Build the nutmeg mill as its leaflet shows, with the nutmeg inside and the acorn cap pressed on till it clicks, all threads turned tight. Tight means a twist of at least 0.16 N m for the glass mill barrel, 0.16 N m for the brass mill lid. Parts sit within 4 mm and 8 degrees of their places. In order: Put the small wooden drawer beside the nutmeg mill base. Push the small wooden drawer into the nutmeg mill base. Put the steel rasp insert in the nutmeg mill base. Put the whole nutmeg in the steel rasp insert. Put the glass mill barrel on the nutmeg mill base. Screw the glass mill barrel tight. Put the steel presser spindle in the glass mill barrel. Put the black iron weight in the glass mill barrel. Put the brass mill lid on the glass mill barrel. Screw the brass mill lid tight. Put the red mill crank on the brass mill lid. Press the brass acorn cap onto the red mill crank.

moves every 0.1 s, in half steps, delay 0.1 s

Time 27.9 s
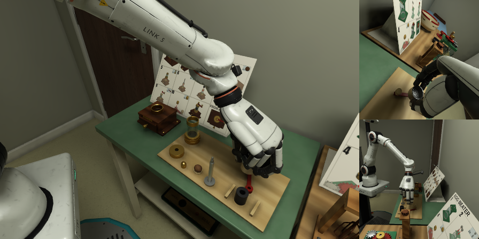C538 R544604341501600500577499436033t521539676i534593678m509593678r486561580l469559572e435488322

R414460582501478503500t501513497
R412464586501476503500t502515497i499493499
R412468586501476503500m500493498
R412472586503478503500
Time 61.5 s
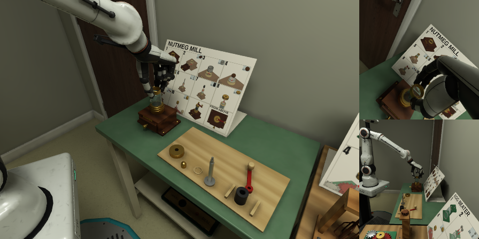C538 R476588413500600501547499588033t521541675i534596678m509594677r486560580l469560572e404479311

R495502496499530497500
R497502497500530500500
R497502497500530500500
R497500497498530499500
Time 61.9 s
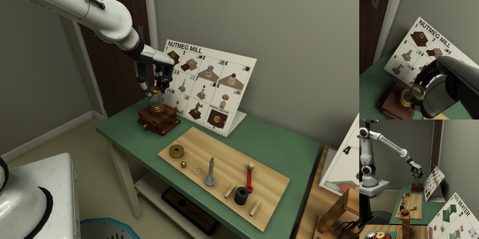C538 R476588413500600501566499575033t521541675i534596678m509594677r486560580l469560572e402479309

R497502497498532499500
R499502497498532499500
R499500497498532499500
R497500497498536499500
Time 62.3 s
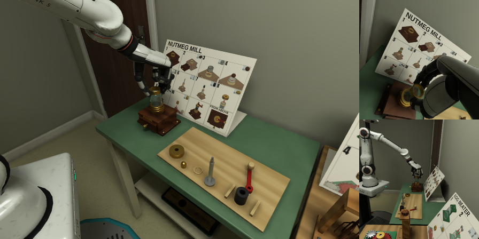C538 R476588413500600501582499557033t522541675i534596678m509594677r486560580l469560572e402479310

R498500499500550500500
R498500499500564500500
R498500499498572499500
R500500500498584499500
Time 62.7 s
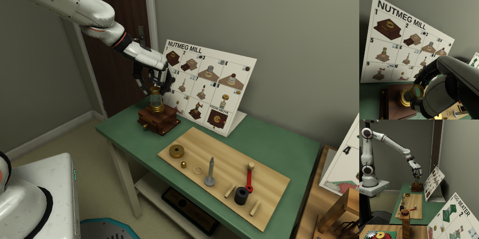C538 R475588413500600501598500519033t522541675i534596678m509594677r486560580l469560572e403480315

R499500502498594499500
R499498502498598499500
R501498503497600501500
R501498503499600502500
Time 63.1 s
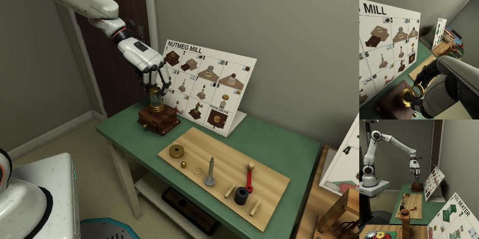C538 R475589413501600501586499449033t522540676i534596678m509594677r486560580l469560572e409483333

R502498501499600502500
R504498502499600502500
R504498502499596502500t502529491r499501499
R502498501499580502500
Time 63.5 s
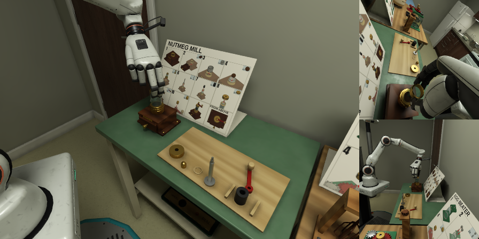C538 R475589414501600500527499404033t521540676i534596678m509594677r486560580l469560572e419494352

R503498499501558503500
R501498498501530503500
hold
hold
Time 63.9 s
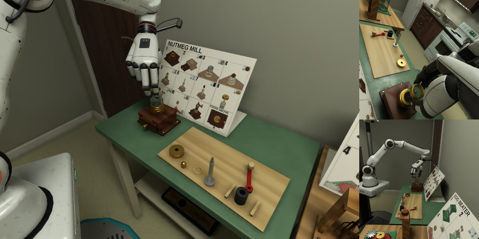C538 R475589414500600499491499400033t520540675i534596678m509594677r485561579l469560572e426501359

Rt503519495i499489498m500491497
Rt501504499i500497499m500498499
Rt500499500i500501500m500501500
Rt500499500i499502500m500501500
Rt500499500i499502500m500502500
Rt500498500i500502500m500502500
Rt500494500i500505500m500505500r500499502l500499502
Rt501493501m500505501r501495505l501496504
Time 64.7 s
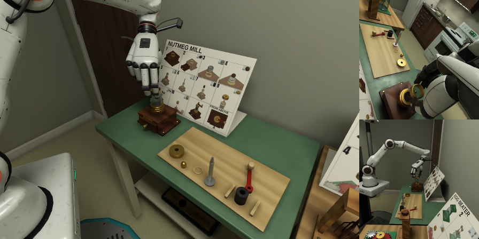C538 R475589414500600499491499400039t520538676i533599678m509597677r485561579l469560572e427501359

Ri500502500r500497509l501498505
Rr500499505l501498508
Rr500500504l501499506
Rt501500500r500500503l501499506
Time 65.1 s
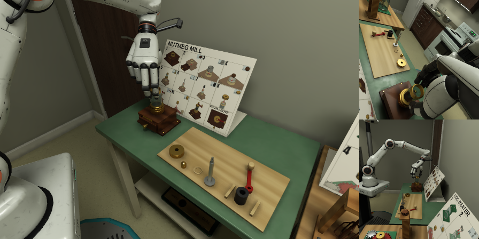C538 R475589415500600499491499400050t521531677i534603678m509602678r486557587l469557578e427501359

Rl501500503
Rr500500503l501500503
R499498497500494500500r500500503
R499498497500470500500r500500503
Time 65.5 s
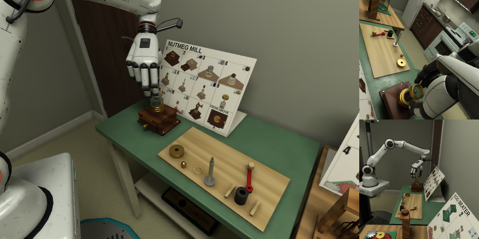C538 R475589415500600499491499400050t521531677i534602678m509602678r486557590l470556584e427501359

R498498495500444500500
R498496495501420498500
R498496495501406498500r500500501
R496496494501402498500
